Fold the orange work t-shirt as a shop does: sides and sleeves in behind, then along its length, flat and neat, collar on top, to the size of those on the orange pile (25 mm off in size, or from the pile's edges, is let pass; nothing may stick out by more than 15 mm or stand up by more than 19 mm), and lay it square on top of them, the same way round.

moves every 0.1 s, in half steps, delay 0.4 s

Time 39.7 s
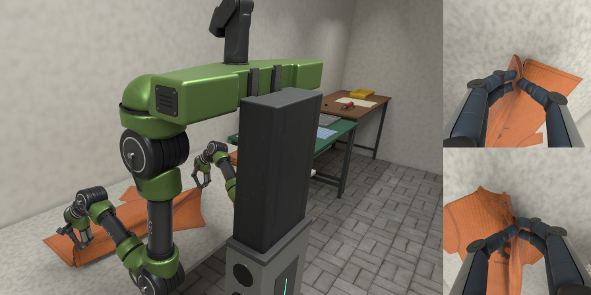C521 R473684603490599508583513446000t500493642i512509645m488508644e527660513 L375684484490599508409488539000t500507642i512492644m488491644e460660420

R451434542505496507500 L449434541506498505500
R449434541505498507500 L448434542506498505500
R448432542506498505500 L448432542506496505500
R449434541506498505500 L449434541506496505500
R452434540506496505500 L450434539506496505500
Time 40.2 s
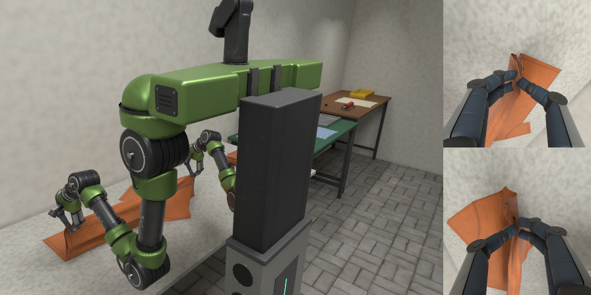C521 R463672611487598511584517448000t500493642i512509645m488508644e521658524 L364672493487598511408484536000t500507642i512492644m488491644e448659430

R453438539506498505500 L452438538505496507500
R454440537506498505500 L456440536505496507500
R458444533505498504500 L458446533
R463448531505498504500 L461448530505498504500
R466454527505498504500 L466454527505498504500
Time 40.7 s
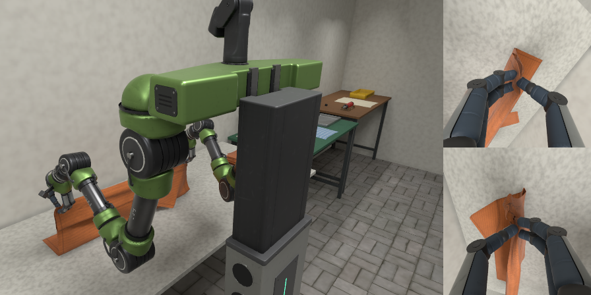C521 R452658620483597514584522450000t500493642i512509645m488508644e513653537 L353659502483597515408479533000t500507642i512492644m488491644e436655440

R472460523 L472460520505498504500
R483474514 L481474513
hold
R500494500
hold
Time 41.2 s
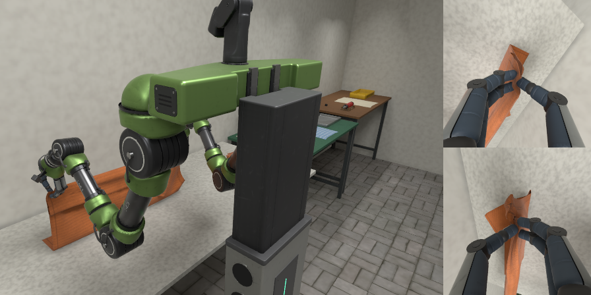C521 R444648628480596517584526452000t500493642i512509645m488508644e507647546 L344648509480596517408475530000t500507642i512492644m488491644e426650449

hold
hold
hold
hold
R500498497
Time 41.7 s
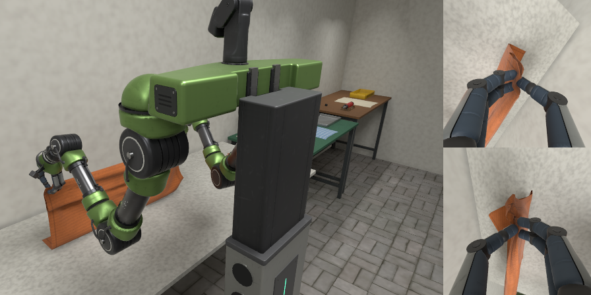C521 R442645629479596518584527453000t500493642i512509645m488508644e505645549 L343645511479596518408474530000t500507642i512492644m488491644e424648451

hold
hold
hold
hold
hold
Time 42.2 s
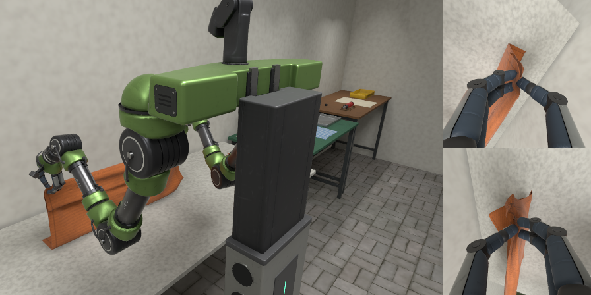C521 R442645629479596518584527452000t500493642i512509645m488508644e505645549 L343646511479596518408474530000t500507642i512492644m488491644e424648451

hold
hold
hold
hold
hold
hold
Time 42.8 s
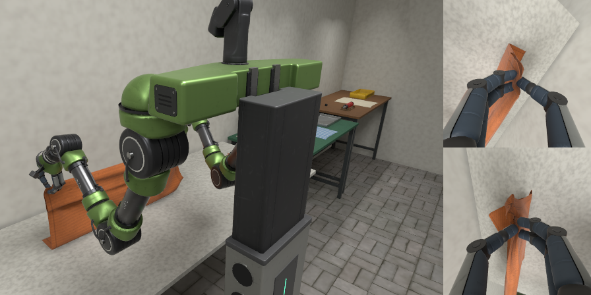C521 R442645629479596518584527452000t500493642i512509645m488508644e505645549 L343646511479596518408474530000t500507642i512492644m488491644e424648451

R505508494500500503500 L507508495
R509518492 L511518494502502501500
R513528488 L515528489
R516530485502500501500 L516532487
R517534483503500503500 L517534483502500501500
R519536482 L520536483503500503500
R523536480 L523536480
R525536477502502504500 L525538477502502504500
